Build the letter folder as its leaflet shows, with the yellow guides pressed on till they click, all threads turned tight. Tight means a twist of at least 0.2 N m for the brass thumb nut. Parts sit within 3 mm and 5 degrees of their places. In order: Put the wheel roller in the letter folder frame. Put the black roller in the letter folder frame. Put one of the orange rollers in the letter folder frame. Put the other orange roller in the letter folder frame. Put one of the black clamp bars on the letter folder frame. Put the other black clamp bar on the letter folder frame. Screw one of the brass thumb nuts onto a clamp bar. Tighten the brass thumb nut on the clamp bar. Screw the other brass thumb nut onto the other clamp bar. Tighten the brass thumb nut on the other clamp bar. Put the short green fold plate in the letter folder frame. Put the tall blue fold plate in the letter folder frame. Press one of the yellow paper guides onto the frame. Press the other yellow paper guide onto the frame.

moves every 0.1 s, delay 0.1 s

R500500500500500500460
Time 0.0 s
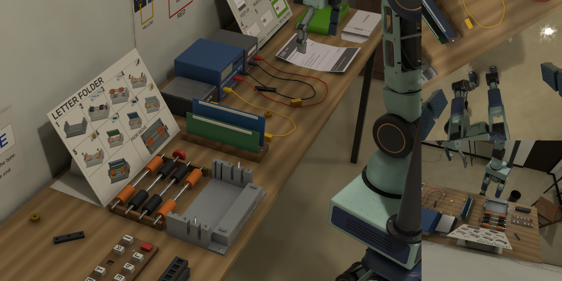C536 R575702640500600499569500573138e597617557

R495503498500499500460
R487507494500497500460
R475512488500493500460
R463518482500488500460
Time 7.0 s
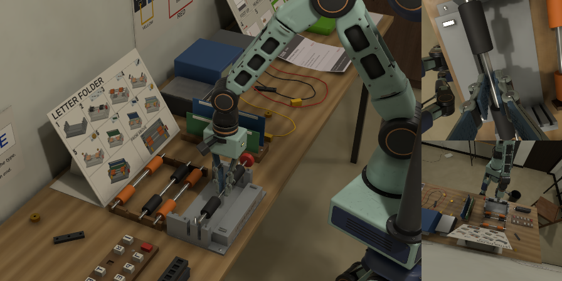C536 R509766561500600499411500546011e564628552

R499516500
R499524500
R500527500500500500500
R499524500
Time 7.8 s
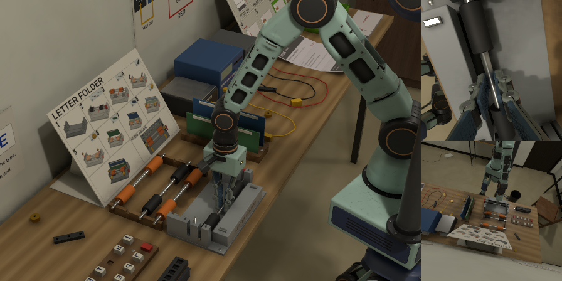C536 R509781561499600498411500546011e554635556

R500502500501500499510
R500502500501500499505
hold
hold
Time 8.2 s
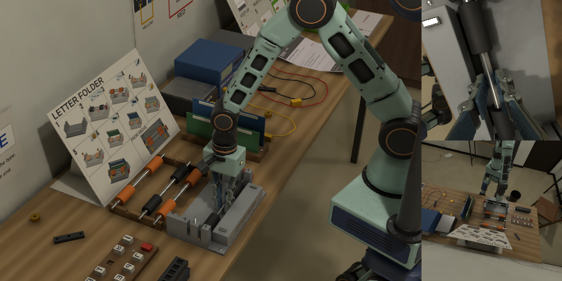C536 R509781561500600498411501546016e554636555

hold
hold
R501488500
R499474500
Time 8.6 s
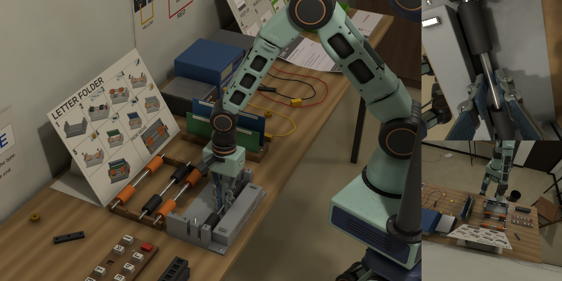C536 R509781561500600499411501546016e555634555

R492460504
R483456509
R466470518
R451488526
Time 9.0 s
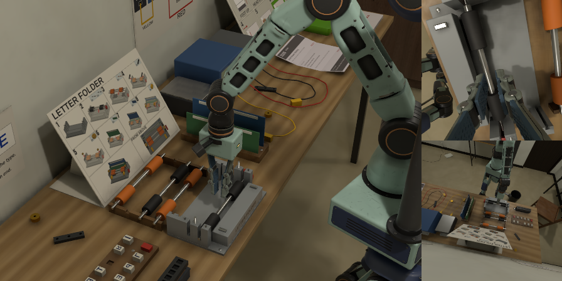C536 R504764564500600499411500546016e561630555

R444504530501500500500
R446511529
R452514525
R460515521e472532508
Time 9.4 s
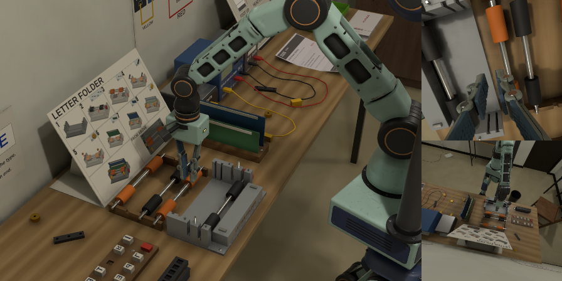C536 R480765576501600500411501546016e547644561

R471512516
R482508509
R492504505
hold
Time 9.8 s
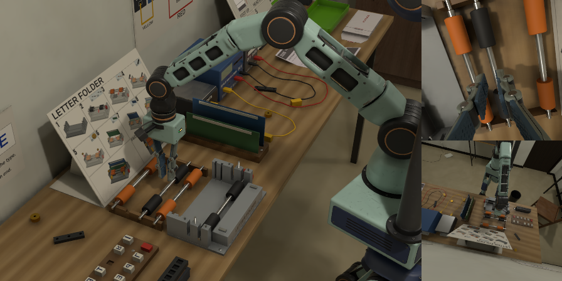C536 R470770582500600500411501546016e540652563

hold
R500500500
R500501500500500500516
R500508500
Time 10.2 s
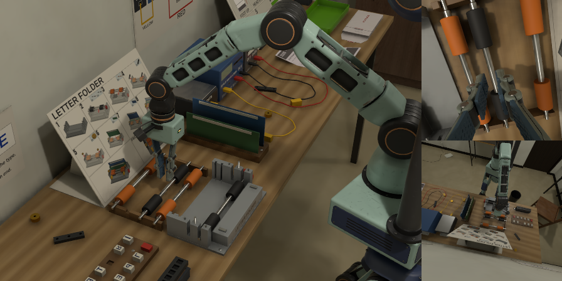C536 R469770582500600500411500546016e540652563

R500516500500501500500
R500522500
R500523500
R500519500
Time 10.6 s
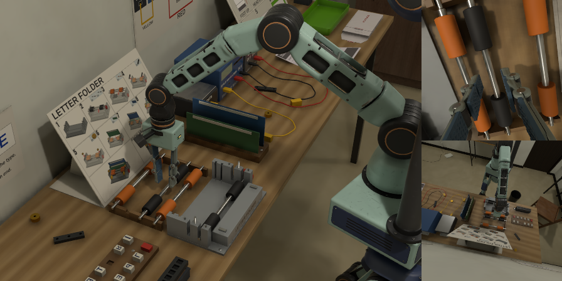C536 R469777582500600500412500547032e538656564

R500513500
hold
hold
R500500500
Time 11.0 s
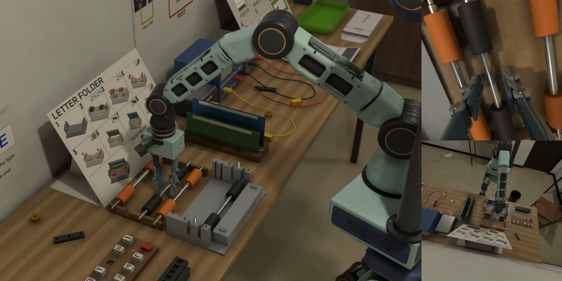C536 R469782582500600500412500547032e537658564

hold
R500500500500500500468
hold
hold
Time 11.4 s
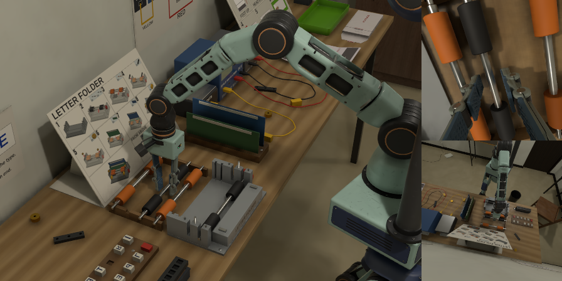C536 R469782582500600500412500547026e537658564

hold
R500500500
hold
hold
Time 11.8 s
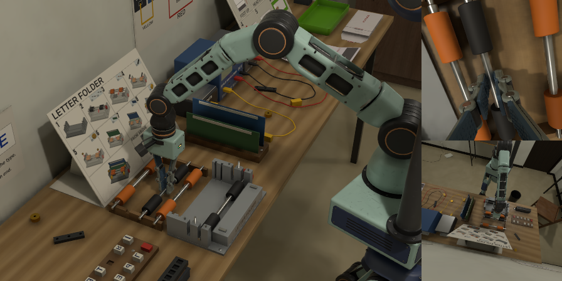C536 R469782582500600500412500547011e537658564

hold
R500490500
R502478499
R512468493
R525464487
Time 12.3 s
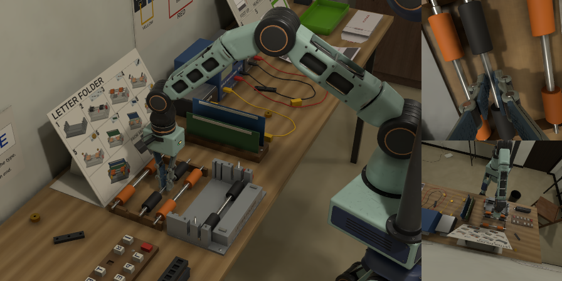C536 R470776581500600500412500547011e540652563

R536467481
R543473477
R547478475
R546482475
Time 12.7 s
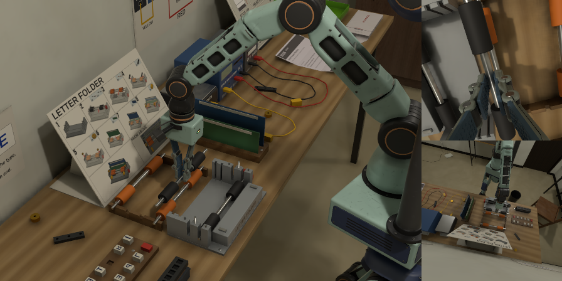C536 R487763573499600500412499547011e555635557

R538496480
R527510486
R514515493
R505512497499500499500
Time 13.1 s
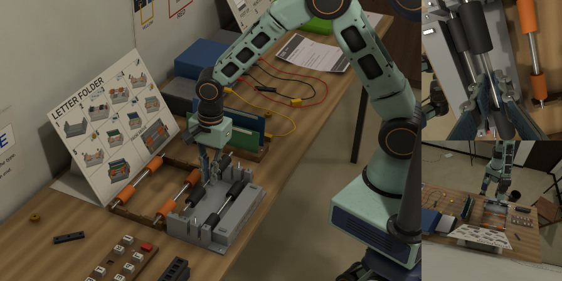C536 R501763565500600500412500547011e561630554

R501507499
hold
hold
hold
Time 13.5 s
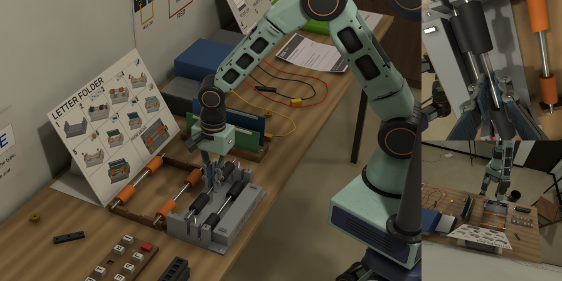C536 R502766565500600499412501547011e560631555

R500507500
R500516500
R501524500
R500527500500500501500
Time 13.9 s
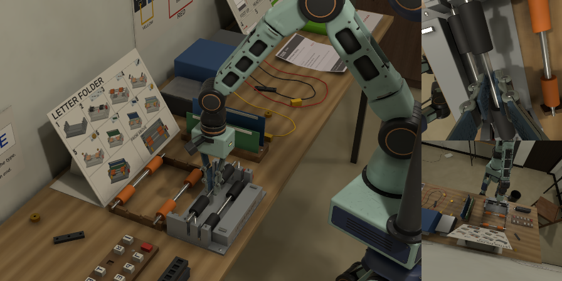C536 R502771565500600499412501547011e556634556

R500524500
R500518500e488510498
R500508500e494505496
Re498502498
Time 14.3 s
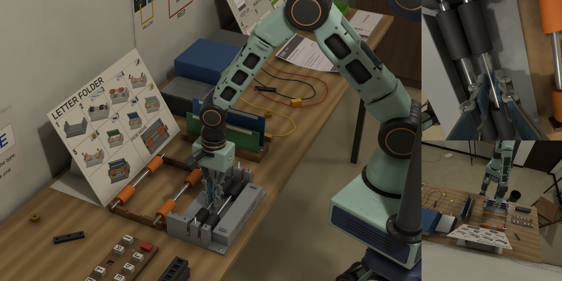C536 R502781565500600499412500547011e551638556

hold
hold
R500501500500500500510
R500501500500500500507
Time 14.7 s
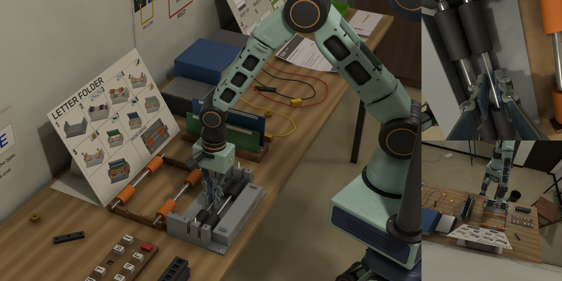C536 R502781565499600499412500547014e551638556

hold
hold
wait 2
R500489500
R500476501
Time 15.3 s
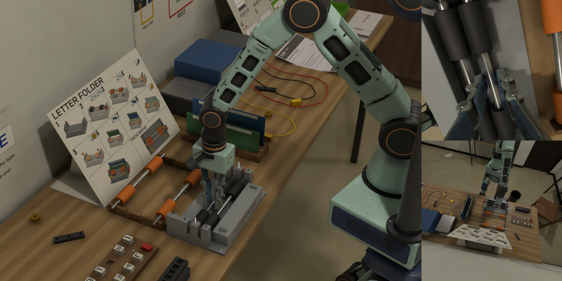C536 R502780565500600499412500547018e552637556

R496462502
R489456506
R472470515
R458493522501499499500
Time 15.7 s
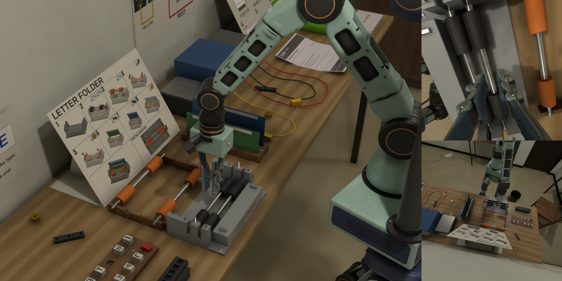C536 R498764567499600500412499547018e558632555

R455510523
R465517518500500500500
R477515512
R486511507
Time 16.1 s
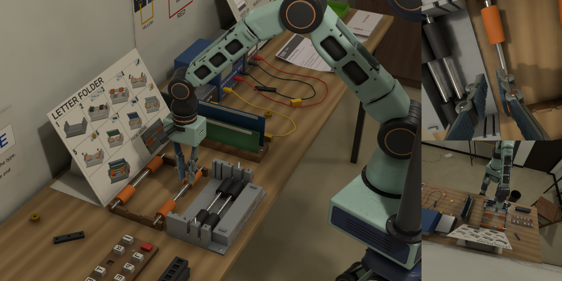C536 R483767575501600500411501546018e549641559

R493505503
hold
R499500501
hold
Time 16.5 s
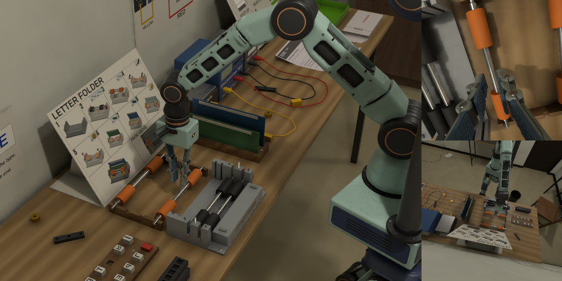C536 R479770577500600500411500546018e546645561

R500502500500500500514
R501508499
R501516499
R500522500
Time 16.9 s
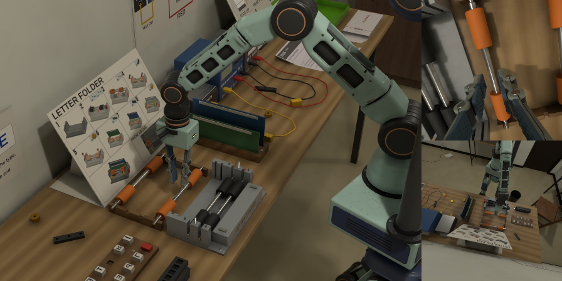C536 R479772577500600500411500546032e544646561

R500523500
R500518500
R500512500
R500506500
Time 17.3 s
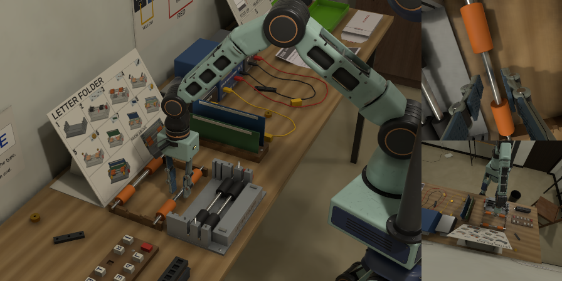C536 R479781577500600500411500546032e541651562

R500502500
hold
hold
R500500500500500500468
hold
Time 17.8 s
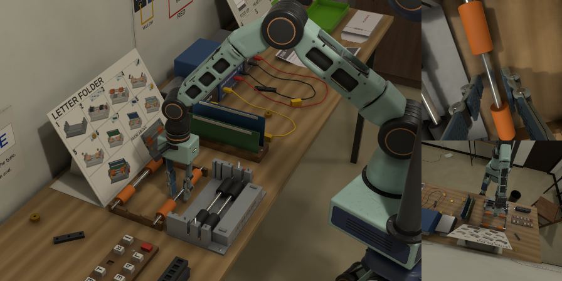C536 R479782577500600500411500546032e541651562

hold
hold
hold
hold
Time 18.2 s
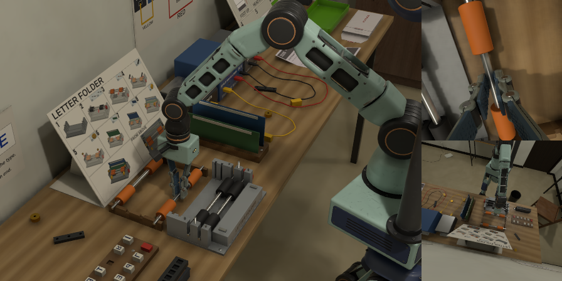C536 R479782577500600500411500546011e541651562

hold
hold
R500490500
R501479500
R509467495
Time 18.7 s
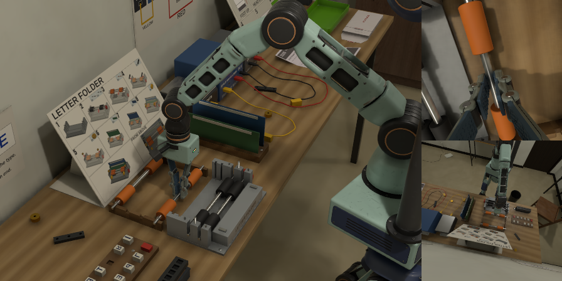C536 R479780577500600500411500546011e543649562

R520461489
R531462484
R539469480
R544479477
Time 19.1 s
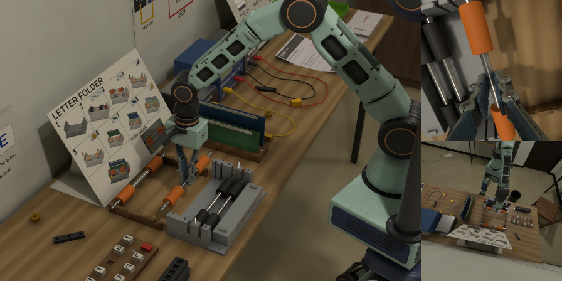C536 R489764571499600500411499546011e556634557

R544488477e530476483
R537501480
R527512485
R515515493
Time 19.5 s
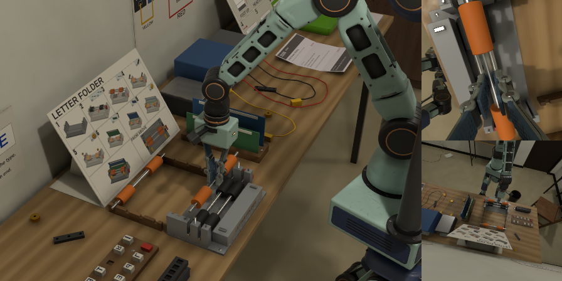C536 R507762562499600500411499546011e565627551

R505512498
R501507499
hold
R500499500
